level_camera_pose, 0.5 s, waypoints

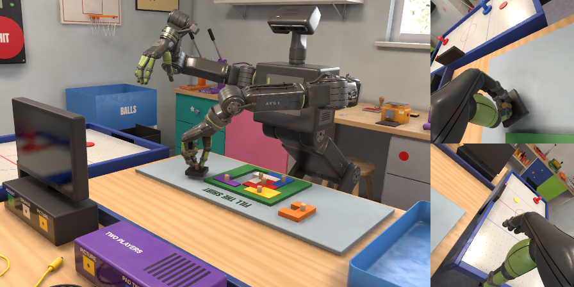R -188 174 1405, 0 100 0, -67 0 -74, 96, tips 15 -12 123, 21 106 124, 4 106 125, -13 107 122, -28 104 102. L -41 380 1139, 1 100 0, 94 -1 -35, 5, tips 15 -34 125, 24 -54 126, 6 -54 126, -10 -40 61, -21 -40 56. Base. Camera 436, 1 27 96, 100 -4 0
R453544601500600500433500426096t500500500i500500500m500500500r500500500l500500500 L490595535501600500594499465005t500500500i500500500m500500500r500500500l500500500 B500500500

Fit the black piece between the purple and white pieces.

L495586533499600502599502486000t500494498i499504499m500504499l501500500 B500501500
